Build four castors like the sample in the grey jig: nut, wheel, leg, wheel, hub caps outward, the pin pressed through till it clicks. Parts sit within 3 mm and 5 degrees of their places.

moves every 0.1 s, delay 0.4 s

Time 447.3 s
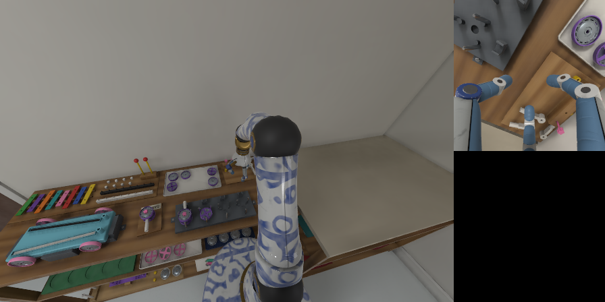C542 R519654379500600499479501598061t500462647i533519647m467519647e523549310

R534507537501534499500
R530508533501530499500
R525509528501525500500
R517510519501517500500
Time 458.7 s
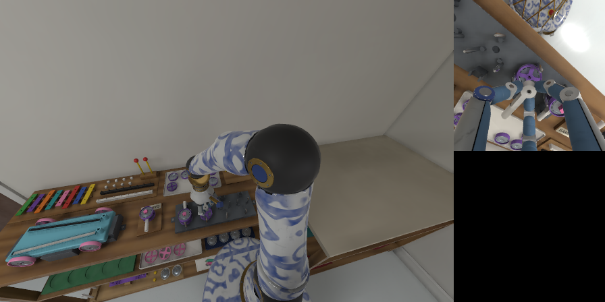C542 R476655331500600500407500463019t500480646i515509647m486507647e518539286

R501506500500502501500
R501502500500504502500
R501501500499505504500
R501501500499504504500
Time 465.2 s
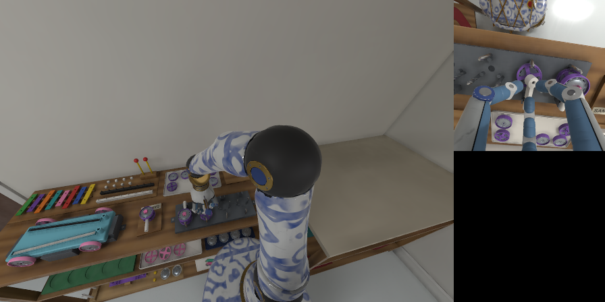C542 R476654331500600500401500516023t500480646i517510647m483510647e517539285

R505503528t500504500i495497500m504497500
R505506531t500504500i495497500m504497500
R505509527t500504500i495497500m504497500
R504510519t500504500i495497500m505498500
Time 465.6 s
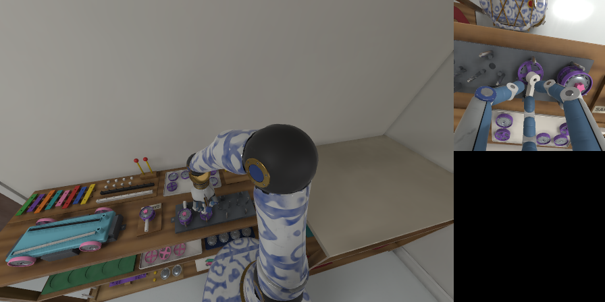C542 R476654335500600500401500516018t500483646i515508647m485509647e517539286

R502510510t500504501i495497500m505498500
R499509504t500504501i495497500m505497500
R497506501t500505500m505497500
R496504499t500503498i495498497m504498498
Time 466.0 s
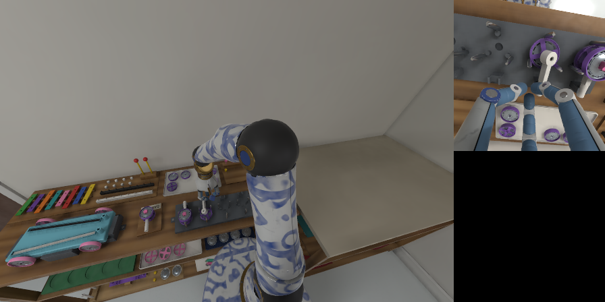C542 R479657346500600499401500516007t500488646i509505647m490506647e515543295

R497502499t500506497i492496496m507496496
R497501499m507496496
R497500499
R497500499
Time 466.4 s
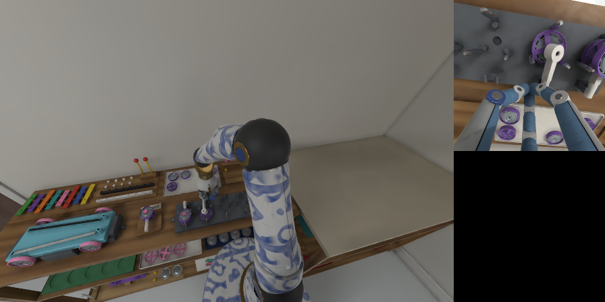C542 R478661348500600499401500516000t500492648i507503648m493504648e514544299

R498500499
R498500499
hold
Ri494497496
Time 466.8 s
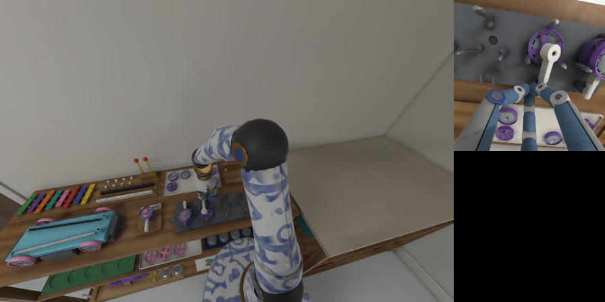C542 R477661348500600500401500516000t500492647i506503648m494504648e513545300

Ri494498496m506497496
Rt500505497
hold
Ri494498497m506497497
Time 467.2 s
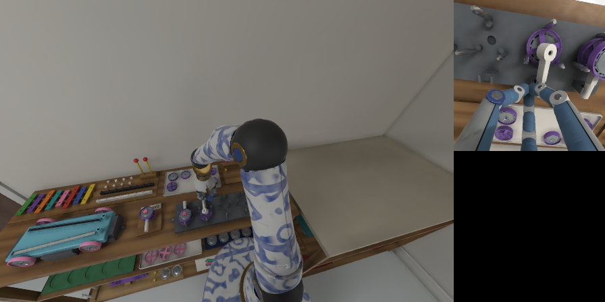C542 R476661348500600500401500516000t500492647i505502648m493503648e513545300

R500500500t500504498
R501497500
R502493498i495499497
R500490489m505497497
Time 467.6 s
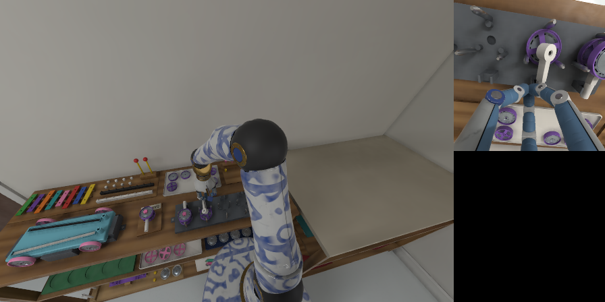C542 R476661348500600500401500516000t500492647i505502647m493503647e513545300

R497489478
R494493469
R493499466t500504498
R495504476
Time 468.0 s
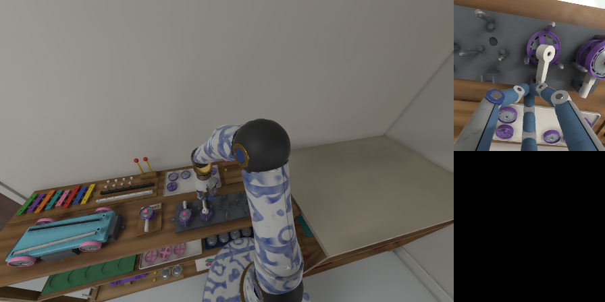C542 R476659347500600500401500516000t500492647i506503647m493503647e514544298

R498506488
R500506496
R501504499
R502503501
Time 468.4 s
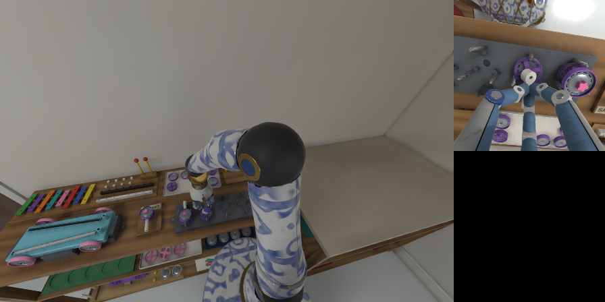C542 R474657334500600500401500516000t500492647i506503647m493503647e515541290

R503503501
R503503501
R503503501
Rt500508496i490495494m509494494
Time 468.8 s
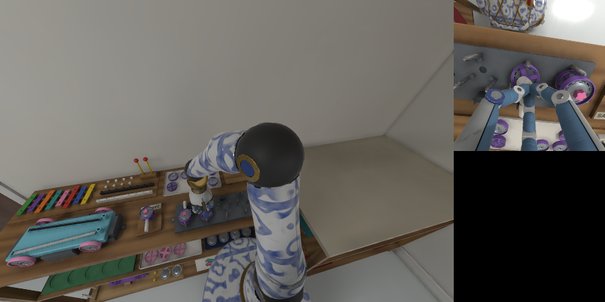C542 R474660332500600500401500516000t500492647i506504647m493503647e514541290

Rt500512494i484491490m514491491
R501502500
Rm514491491
hold
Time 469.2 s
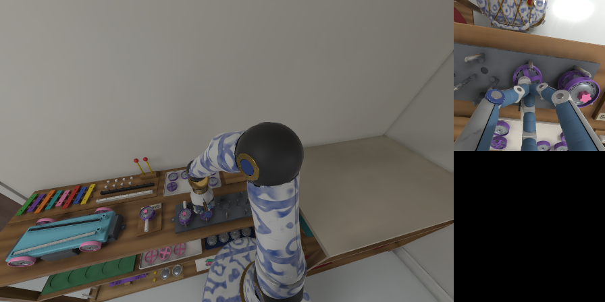C542 R475660332500600500401500516000t500492647i506504647m494503646e515541290

R499501499t500512494i484491490m515491491
hold
R498501499
R498501499
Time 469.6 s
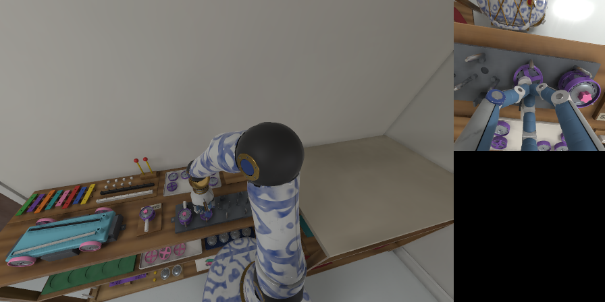C542 R475660333500600500401500516000t500493646i506503647m495503646e515541290

R498501499
R498501499
hold
R499500500
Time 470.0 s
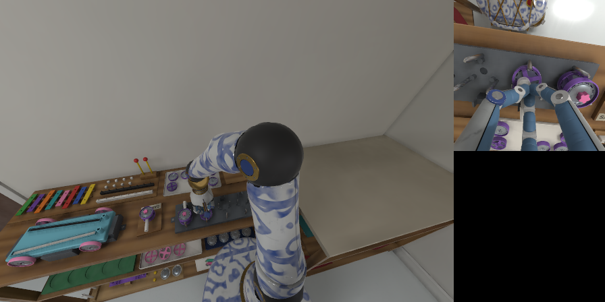C542 R474661332500600500401500516000t500493647i506503647m495503646e514541290

hold
hold
hold
R501499501t500508496i489493493m510494494
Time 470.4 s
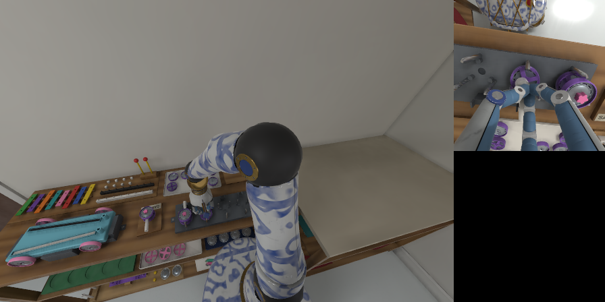C542 R474661332500600500401500516000t500493647i506503647m495503647e514541290

R502497501t500501497i496497495m503497496
R503495501t500489499i508504499m491504499
R503494501t500482500i517510500m483509500
R504492501t500483501i517510501m483510501
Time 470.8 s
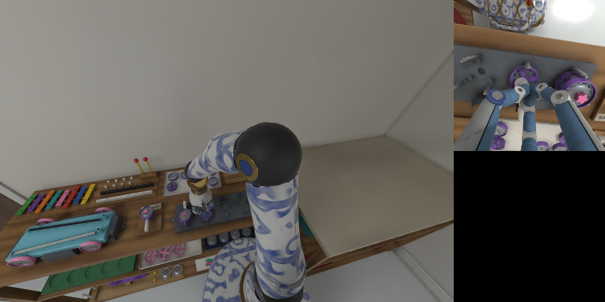C542 R474661332500600500401500516000t500493647i506503647m495503647e514541290

R505490501i511507501m489507501
R504491501t500497500
R503494501m499501500
hold
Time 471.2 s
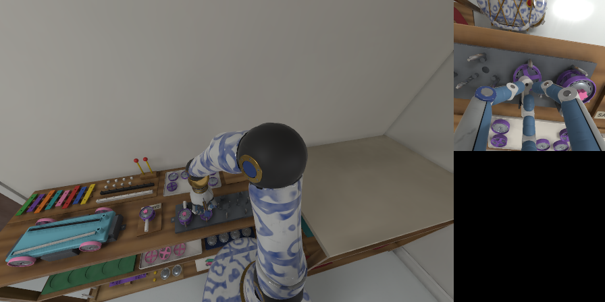C542 R475658332500600500401500516022t500479646i516508646m484508646e515540289

Ri499500500m501500500
hold
hold
R495503500500493500500
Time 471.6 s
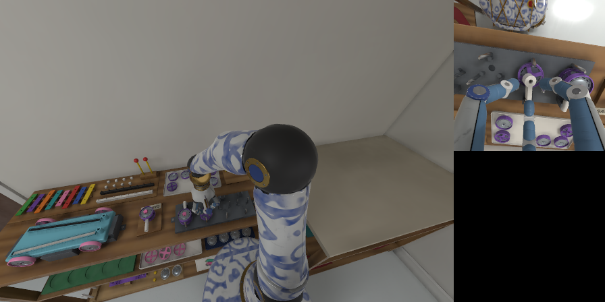C542 R477655332500600500401500516037t500473647i523513647m477513647e517539286

R490507500501487500500
R492509500501488500500
R496509499500491500500
R499507500500495500500
R500505500
R500503500
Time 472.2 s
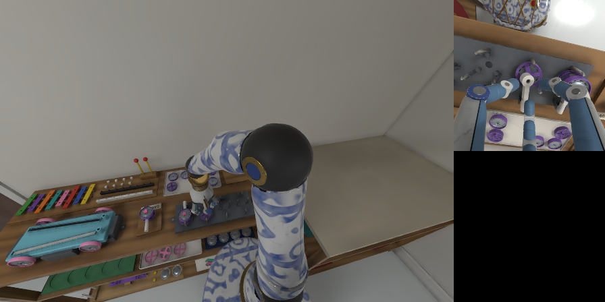C542 R474657333500600500400500506036t500473647i522513647m478513647e516540288

R500503500
R500503500
R501503499
R501502499
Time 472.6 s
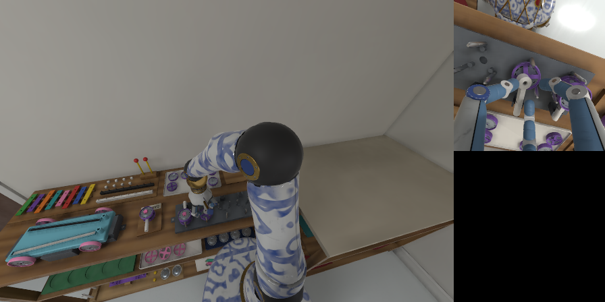C542 R473660333500600500400500498036t500473647i522513647m478513647e514541290

R500502500
hold
hold
Rt500501500
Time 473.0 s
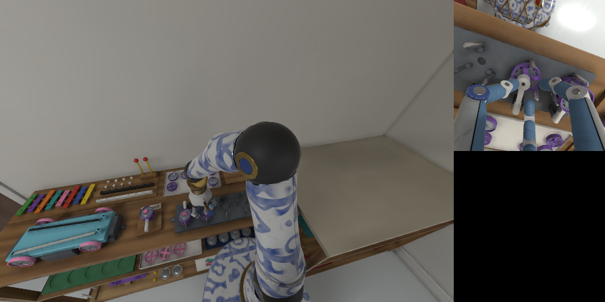C542 R473661332500600500400500498036t500473647i522513647m478513647e514541291

hold
hold
R500500500500502500500
R499501500500505500500
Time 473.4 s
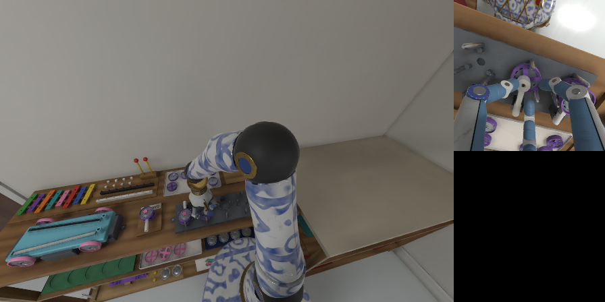C542 R473662332500600500400500498036t500473646i522513647m478513647e514541292

R499501500500506500500
R499500500500507500500
R499500500500506500500
R499500500500505500500t500499501
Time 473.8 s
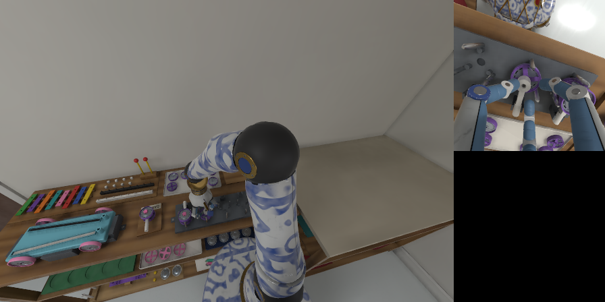C542 R473662332500600500400500499035t500474646i522513647m478513647e514541292

hold
hold
hold
R501501499t500499500
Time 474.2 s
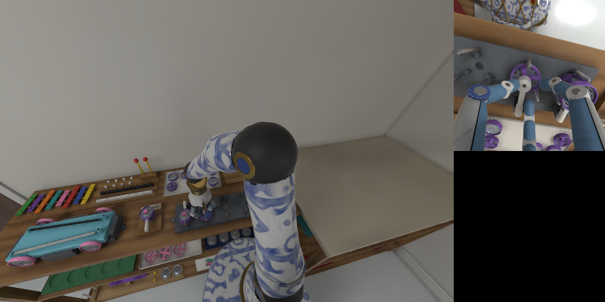C542 R473662332500600500400500508035t500475646i522513647m478513647e513542292

R502501498
R501500499
hold
R500498500
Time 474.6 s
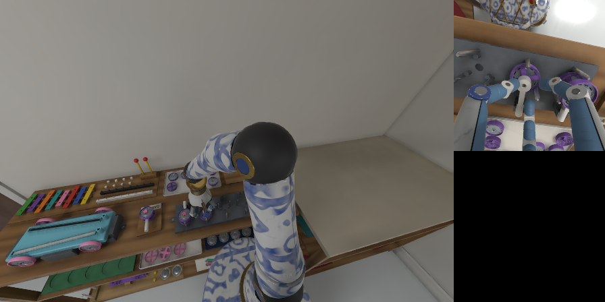C542 R473662332500600500401500511035t500474647i522513647m478513647e513542292

R501495500
R502492500
R503489500
R505485499
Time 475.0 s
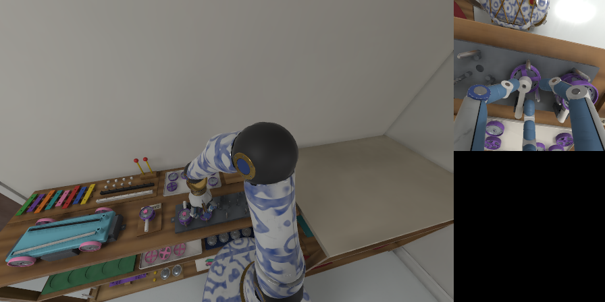C542 R473662332500600500401500511036t500474647i522513647m478513647e513541291

R507484498
R505490499
hold
hold
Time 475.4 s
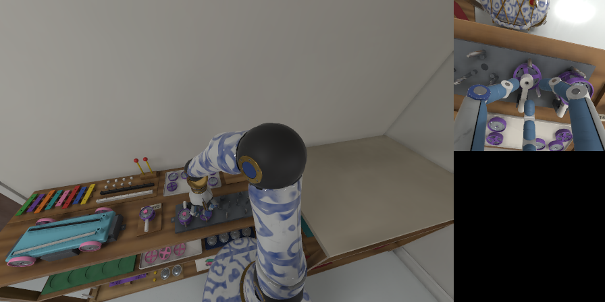C542 R474658332500600500401500511036t500474647i522513647m478513647e515540289

hold
R497496505500499500500t500498500i502501500m498501500
R492493513500497500500t500492500i507504500m493504500
R487494522499495500500t500487500i512507500m488507500
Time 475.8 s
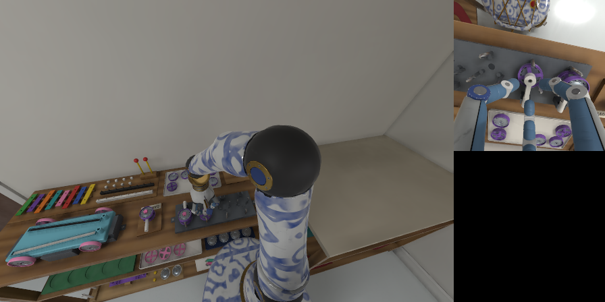C542 R476654331500600500401500511036t500474647i522513647m478513647e517539285

R482496530499493500500t500484500i515509500m485509500
R478498536500492501500t500488500i512507500m488507500
R476499540501491501500
R476500541501490501500
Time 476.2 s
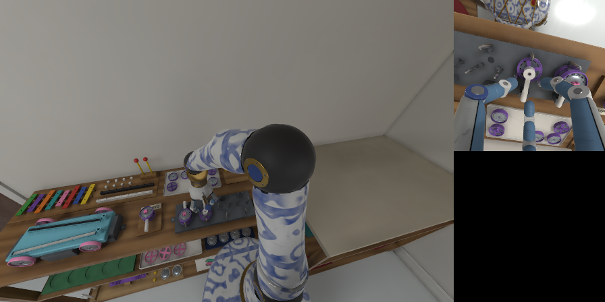C542 R473652336500600500400500508045t500468647i526515647m474515647e517539287

R476502541501490501500
R475503542501490500500
R475504541501490500500
R476507540501491501500
